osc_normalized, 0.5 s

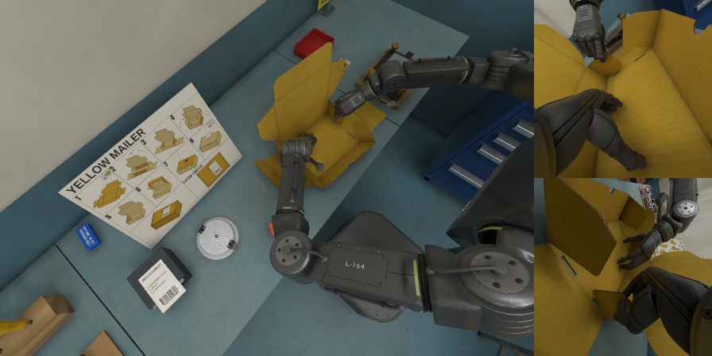R 527 -121 58, 48 -2 -88, 5 100 0, 0, tips 15 33 90, 16 45 92, 6 38 52, -8 35 47, -18 35 43. L 506 54 13, 2 -2 -100, -33 95 -2, 81, tips 12 9 102, 17 -89 104, 0 -93 105, -10 -90 102, -23 -88 86. Base. Camera 287 425 800, 29 -24 -93, -69 -72 -3

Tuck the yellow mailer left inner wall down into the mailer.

[-0.012, -0.002, -0.045, -0.002, -0.017, 0.003, 1.00, 0.000, 0.000, 0.000, 0.000, 0.000, 0.000, 0.000, 0.000, 0.000, -0.006, 0.005, -0.005, 0.000, 0.000, 0.000, 0.000, 0.000, 0.000, 0.000, 0.000, 0.000, -0.83, 0.000, 0.000, 0.000, 0.000, 0.000, 0.000, 0.003, 0.014, 0.005, 0.000, 0.000, 0.000, 0.000, 0.000, 0.000, 0.000, 0.000, 0.000]
